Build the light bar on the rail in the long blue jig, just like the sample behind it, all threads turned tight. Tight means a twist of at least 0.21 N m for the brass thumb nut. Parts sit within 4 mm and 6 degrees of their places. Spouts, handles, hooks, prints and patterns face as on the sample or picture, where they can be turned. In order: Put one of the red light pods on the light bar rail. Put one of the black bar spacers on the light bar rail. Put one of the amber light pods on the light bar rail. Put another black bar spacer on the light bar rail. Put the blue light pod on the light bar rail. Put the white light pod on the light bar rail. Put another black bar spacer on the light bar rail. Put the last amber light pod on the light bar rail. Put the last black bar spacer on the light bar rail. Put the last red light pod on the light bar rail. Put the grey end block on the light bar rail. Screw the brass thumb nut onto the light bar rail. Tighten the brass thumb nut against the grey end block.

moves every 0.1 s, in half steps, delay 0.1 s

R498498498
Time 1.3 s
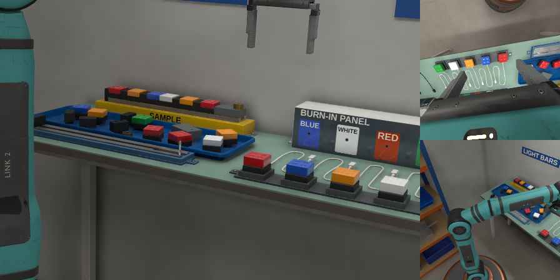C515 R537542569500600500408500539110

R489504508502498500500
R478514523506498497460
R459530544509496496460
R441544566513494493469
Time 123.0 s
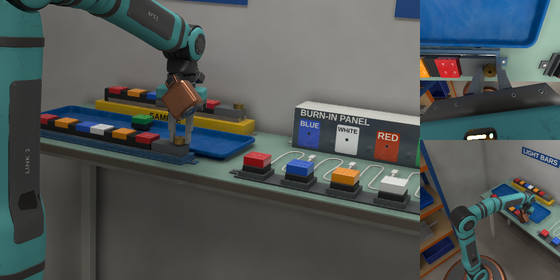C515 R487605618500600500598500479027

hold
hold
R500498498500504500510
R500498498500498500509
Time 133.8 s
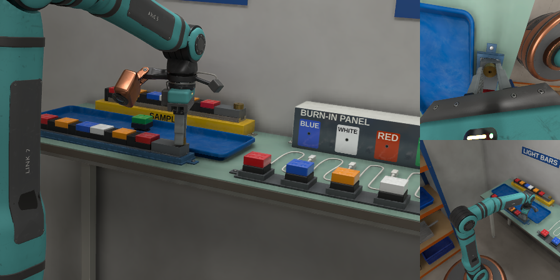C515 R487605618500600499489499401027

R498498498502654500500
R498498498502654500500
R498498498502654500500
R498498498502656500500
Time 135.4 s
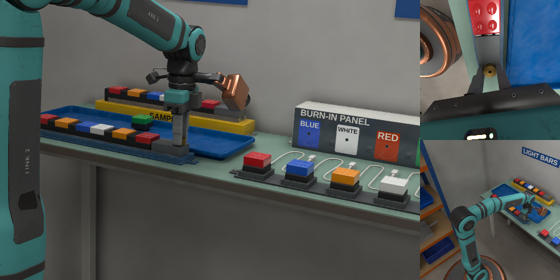C515 R487605618500600500540500592027

R498498498500654500500
R500500498500654500500
R500498498500656500500
R500498498500648500500
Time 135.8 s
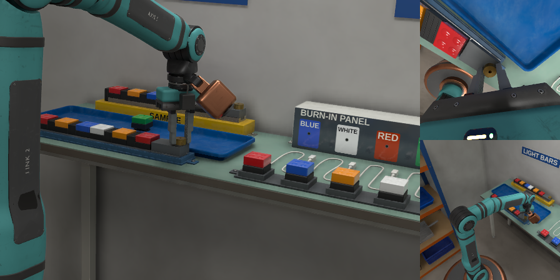C515 R487605618500600500595500532027

R498498498500608500500
R498498498500564500500
hold
hold
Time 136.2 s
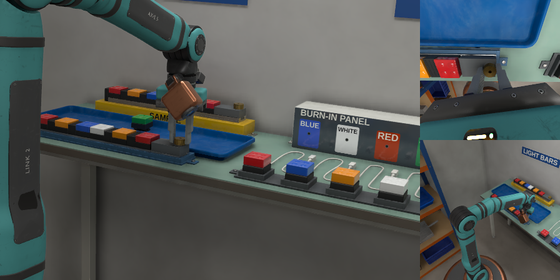C515 R487605618500600500597500477027

hold
hold
R500498498500502500510
R500498498500496500509
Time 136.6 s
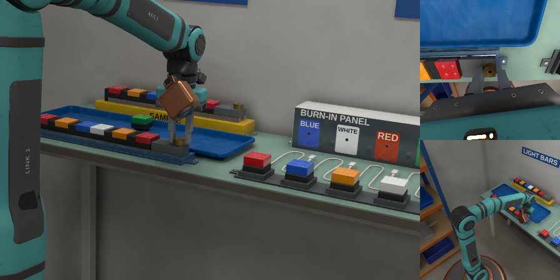C515 R487605618500600500597500474027

R500498498500456500500
R500498500500410500500
R498498500500374500500
R498498500500356500500
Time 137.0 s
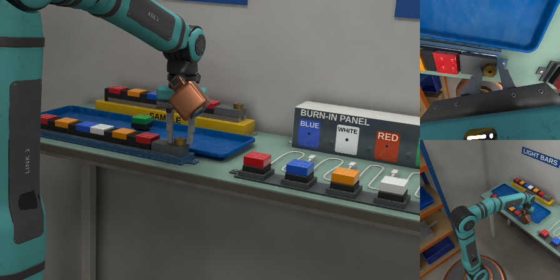C515 R487605618500600500600500500036

R498498498500350498500
R500498498500346498500
R500498498500346500500
R500498498500346500500
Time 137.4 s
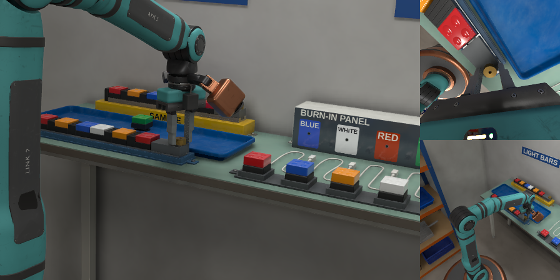C515 R487606618500600500569500572036

R500498498500346500500
R500498498502346500500
R498498498502346500500
R498498498502346500500
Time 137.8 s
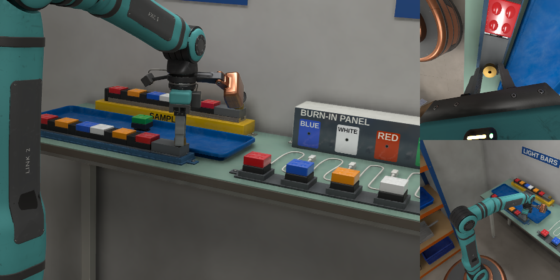C515 R487606618500600500493500600036

R498496498500346500500
R500496498500346500500
R500498498500346500500
R500498498500346500500
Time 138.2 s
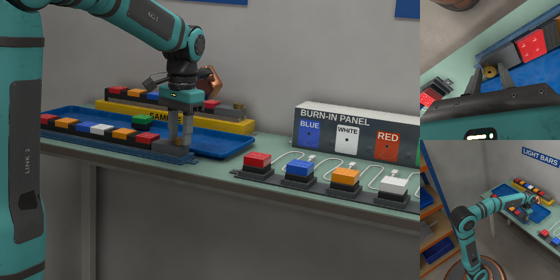C515 R487605618500600500422500562036

R500498498500346500500
R500498498500346500500
R500498498498346500500
R500498498498346500500
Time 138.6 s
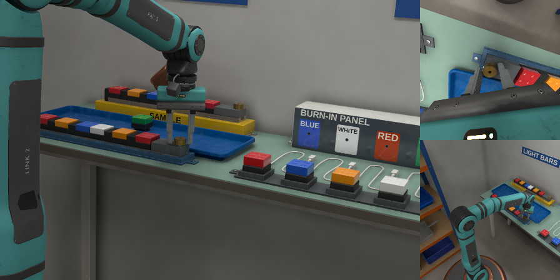C515 R487605618500600500401500484036

R500498498498346500500
R500498498498346502500
R500498498498346502500
R500498500498346500500
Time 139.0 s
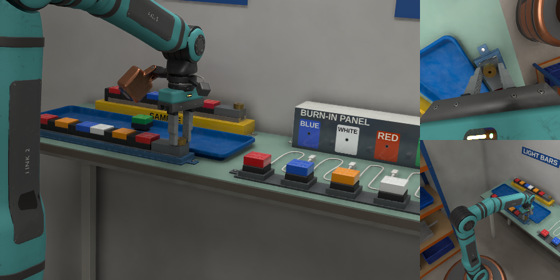C515 R487606617500600500446500416036

R500498500500346500500
R498498500500346500500
R498498498498346500500
R498498498498352500479
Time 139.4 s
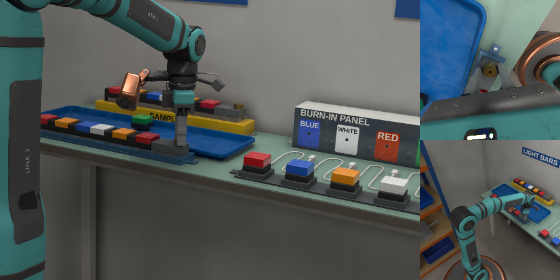C515 R487606618500600500525500403036

R500498498498388500500
R500498498500438500500
R500498498500512498500
R500498498500578498500
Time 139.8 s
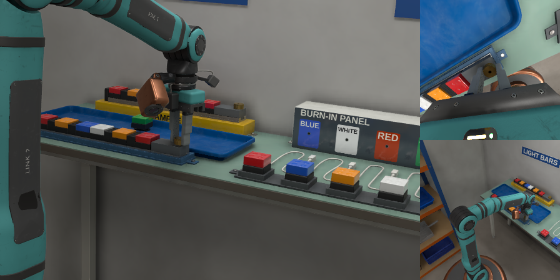C515 R487606618500600500573500432027

R500498498500622500500
R500498498500644500500
R500498498500650500500
R500498498502654500500
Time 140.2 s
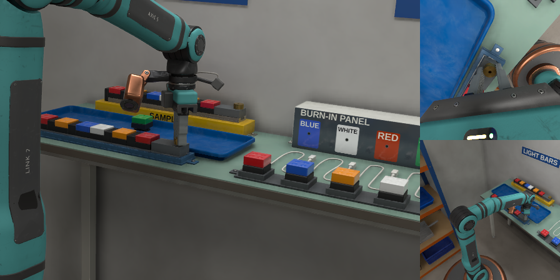C515 R487606618500600499520499402027

R500498498502654500500
R500498498502654500500
R500498498502654500500
R500498498502654500500
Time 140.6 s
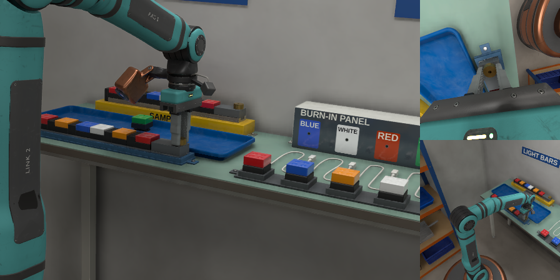C515 R487606618500600499441499419027

R500498498502656500500
R500498498502656500500
R500498498502656500500
R500498498500654500500
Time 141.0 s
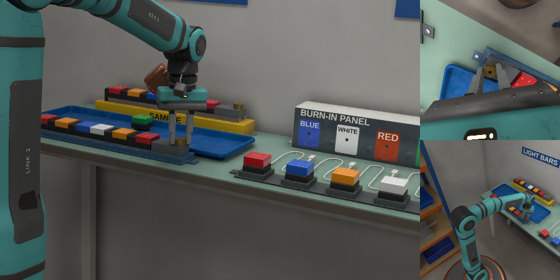C515 R487606618499600500401499489027

R500498498500654500500
R500498498500654500500
R498498498500654500500
R498498498500654500500
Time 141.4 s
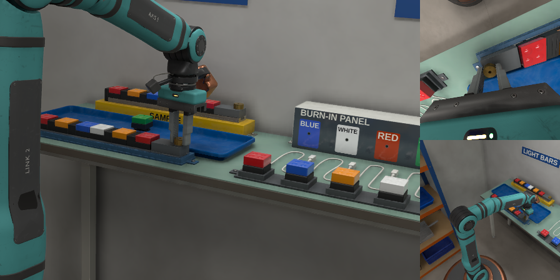C515 R487606618499600500419499558027

R498498498500654500500
R498498498500656500500
R500498498500656500500
R500498498500656500500
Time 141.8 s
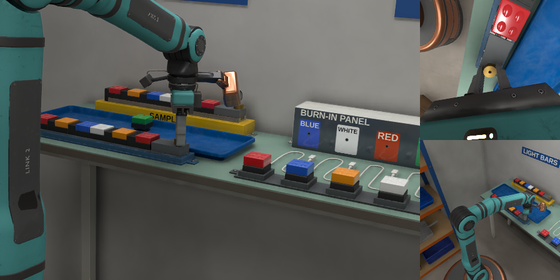C515 R487606618500600500499500600027

R500498498500654500500
R500498498500654500500
R498498498500654500500
R498498498500654500500
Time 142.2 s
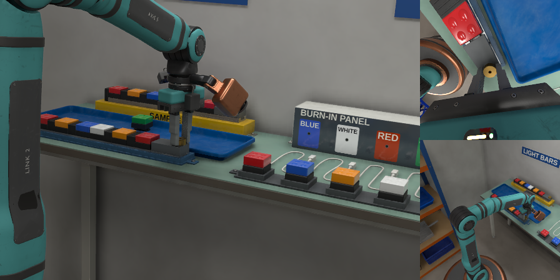C515 R487606618500600500566500575027

R498498498500654500500
R500498498500648500500
R500498498500608500500
R500498498500564500500
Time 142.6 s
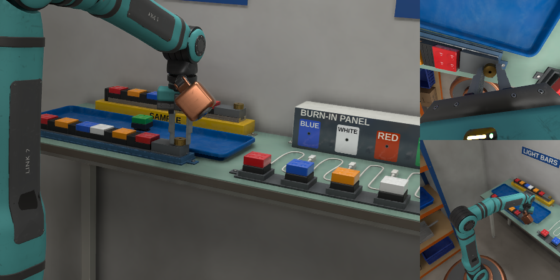C515 R487606618500600500600500493027

hold
hold
hold
hold
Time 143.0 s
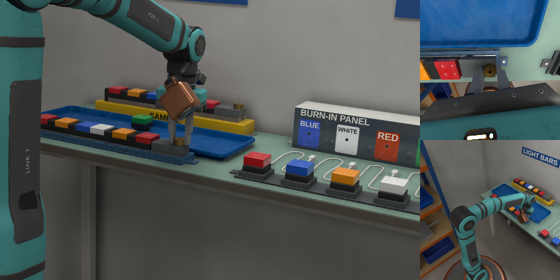C515 R487606618500600500597500475027

R500498498500502498510
R500498498500496498500
R498496500500460500500
R498496500500418500500
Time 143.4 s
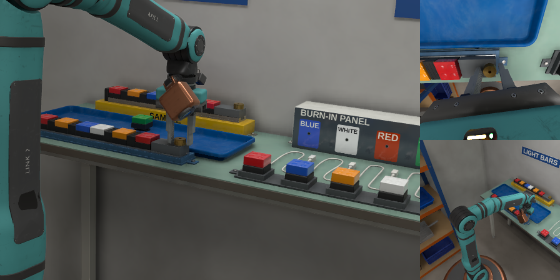C515 R487606617500600500597499475037

R498498500500384500500
R500498498500366500500
R500498498500360500500
R500498498500358500500
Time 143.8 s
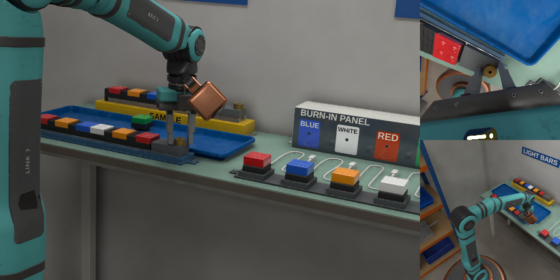C515 R487606618500600500594500534037

R500498498500356500500
R498498498500356500500
R498498498502356500500
R498498498502356500500
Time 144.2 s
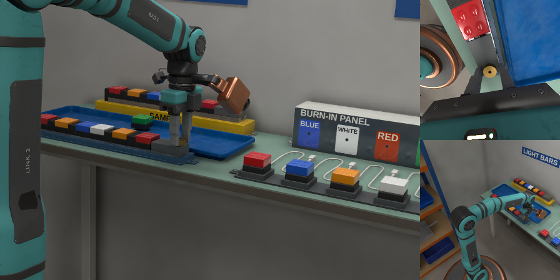C515 R487606618500600500543500590037

R500496498502356500500
R500496498500356500500
R500498498500358500500
R500498498500358500500
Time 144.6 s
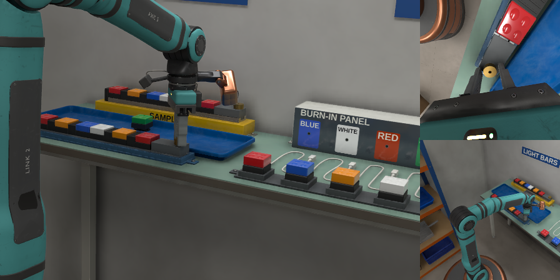C515 R487606618500600500468500595037

R500498498500358500500
R500498498500356500500
R500498498500356500500
R500498498500356502500
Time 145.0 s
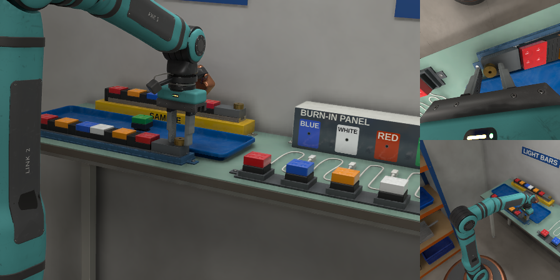C515 R487606618500600500411500545037

R498498498500356502500
R498498498500356502500
R500498500500358500500
R500498500500358500500
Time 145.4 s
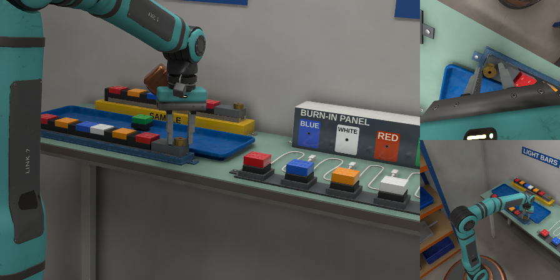C515 R487606618500600500405500470037

R500498498500358500500
R500498498498362500478
R500496498498396500500
R500496498498440500500
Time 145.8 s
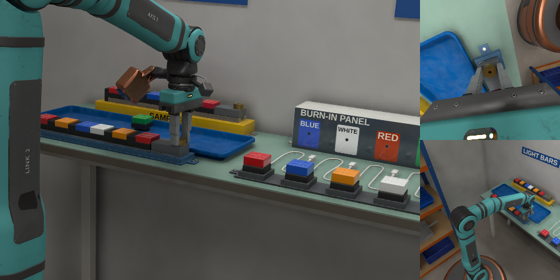C515 R487606618500600500451500413028

R498498498500512500500
R498498498500572500500
R498498498500614500500
R498498498500634500500
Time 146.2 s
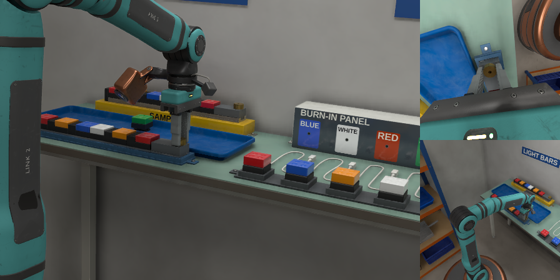C515 R487606618500600500447500415027

R498498498500640500500
R500498498502642500500
R500498498502644500500
R500498498502644500500
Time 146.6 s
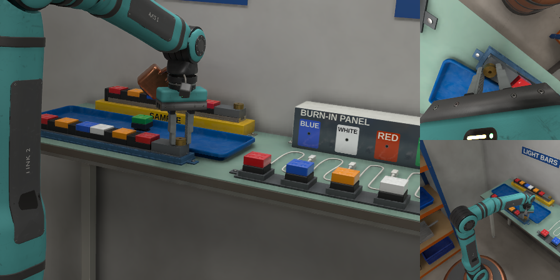C515 R487606618500600499403500474027

R498498498502644500500
R498498498502644500500
R498498498502644500500
R498498498502644500500
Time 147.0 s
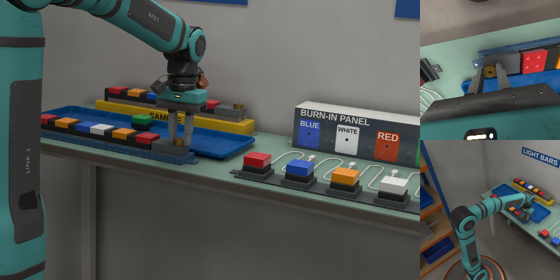C515 R487606618500600500409500541027

R500498498500642500500
R500498498500642500500
R500498498500642500500
R500498498500634500500
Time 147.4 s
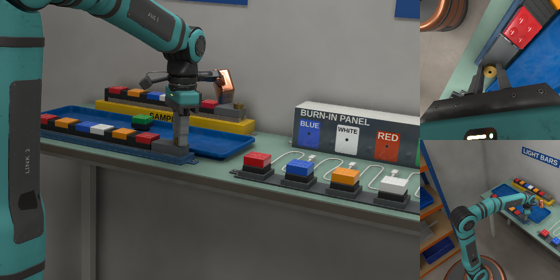C515 R487606618500600500472500596027

R498496498500600500500
R498496498500560500500
hold
hold
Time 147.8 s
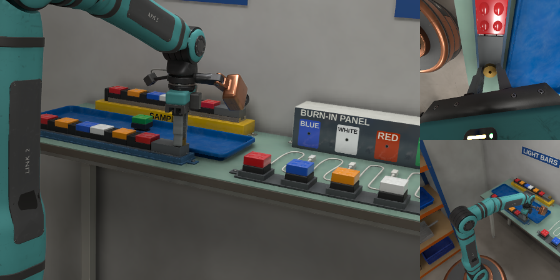C515 R487606618500600500523500597027

hold
hold
hold
R500498498500528500500
R500498498500554500500
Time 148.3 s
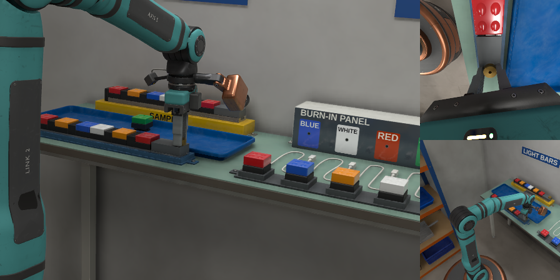C515 R487606618500600500525500597027

R500498498500578500500
R500498498500586500500
R500498498500590500500
R500498498500586500500
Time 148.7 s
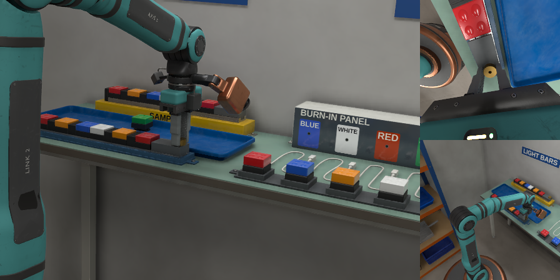C515 R487606618500600500555500583027

R500498498500564500500
R500498498500538500500
hold
hold
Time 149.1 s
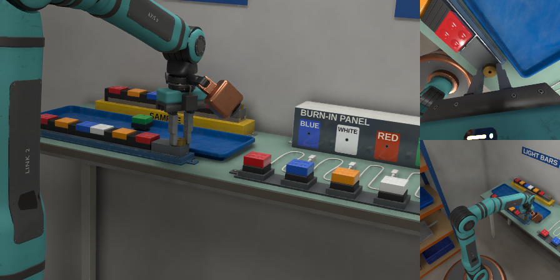C515 R487606618500600500582500557027

hold
hold
hold
R498498498500528500500
R498498498500554500500
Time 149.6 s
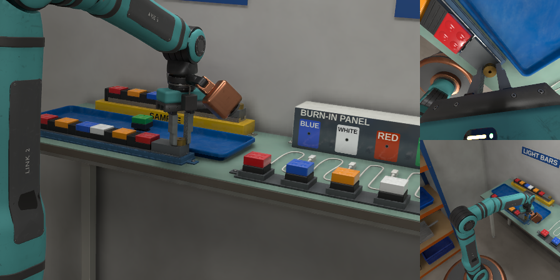C515 R487606618500600500584500555027

R500498498500578500500
R500498498500588500500
R500496498500590500500
R498496498500586500500
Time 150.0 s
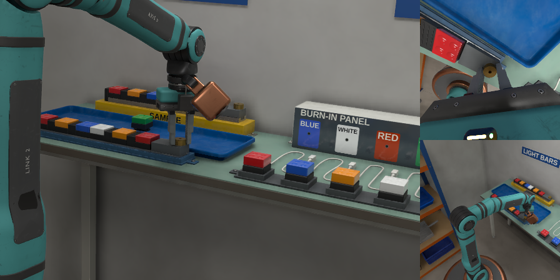C515 R487606618500600500597500525028

R498496500500562500500
R500498498500538500500
hold
R500498498
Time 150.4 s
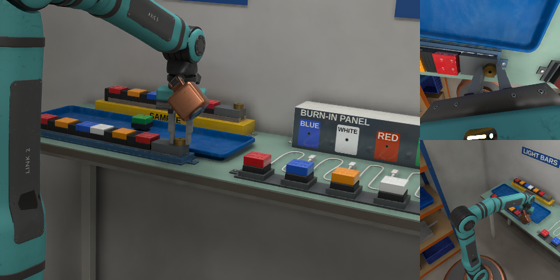C515 R487606618500600500599500488027

hold
hold
hold
R500498500500502500515
hold
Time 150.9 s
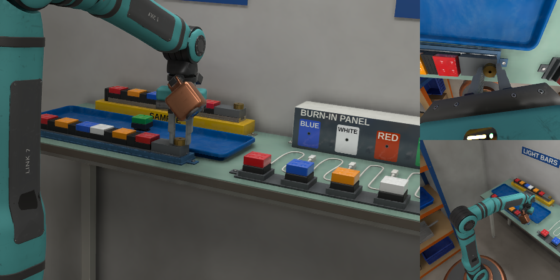C515 R487606618500600500599500485027

hold
hold
R498486498
R498468498
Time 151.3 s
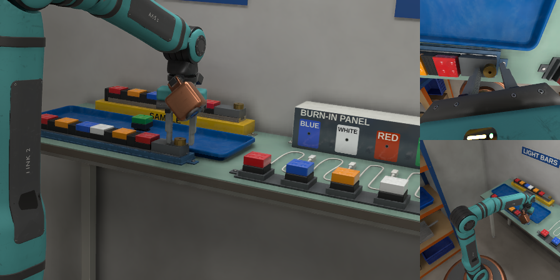C515 R487606618500600499599500485042

R497438493502500498538
R493408485
R484384466
R472374448500500500500
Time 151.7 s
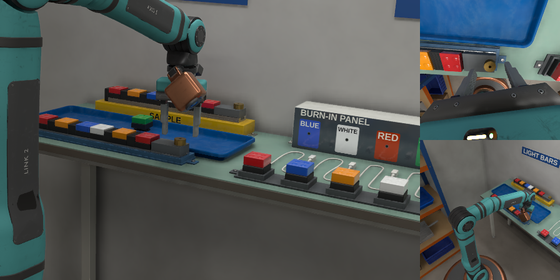C515 R487599617500600500599499484073

R465380433
R462398428
R465422435
R474446450
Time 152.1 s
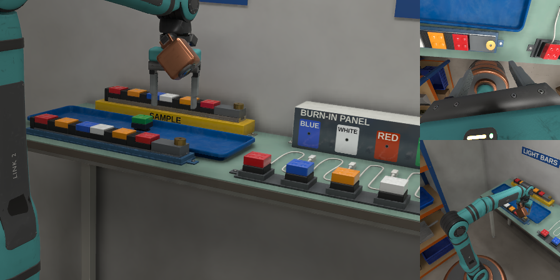C515 R483582610501600500599499484080

R484466468
R491482483
hold
hold
